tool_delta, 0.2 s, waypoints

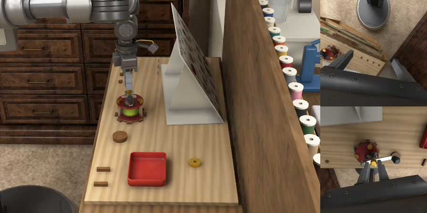R -111 895 1494, 0 100 0, 20 0 -98, 22. L -334 763 1767, 0 100 0, -22 0 98, 110. Base. Camera 1912, -1 55 83, 100 1 0

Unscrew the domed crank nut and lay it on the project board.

R500500500500500562500 L500500500 B500500500
